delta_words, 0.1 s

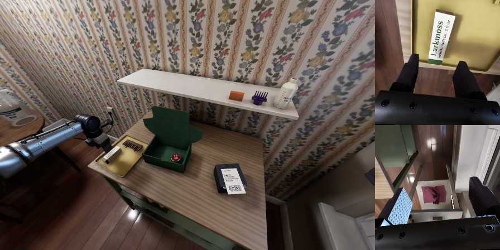R 621 374 169, 0 100 0, 97 0 -26, 94. L -450 531 432, 0 100 0, 90 0 -43, 57. Base. Camera 635, 0 65 76, 100 0 0

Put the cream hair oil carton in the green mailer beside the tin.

R right 0 L right 4 down 31 away 9 tipaway 0 B500500500
